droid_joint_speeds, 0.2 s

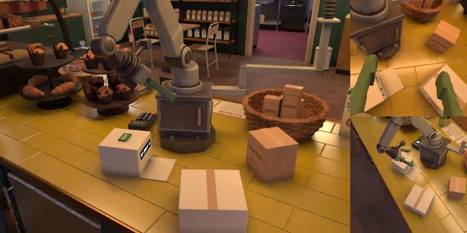R joints 21 27 106 16 90 20, 264 -36 306, -52 49 -70, 71 70 -4, 100. Camera 1074 152 614, -89 -16 -43, -16 99 -3

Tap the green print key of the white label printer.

[-0.21, 0.32, -0.02, -0.74, -0.09, -0.70, 0.00]
